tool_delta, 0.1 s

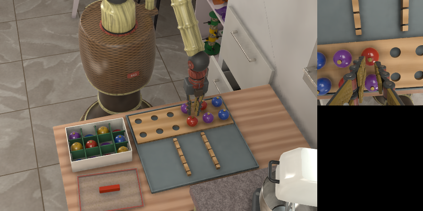R 186 1453 1340, 0 100 0, -97 0 -25, 19. Base. Camera 1557, 2 73 68, 100 -3 0

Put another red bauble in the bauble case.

R499500509 B500500500
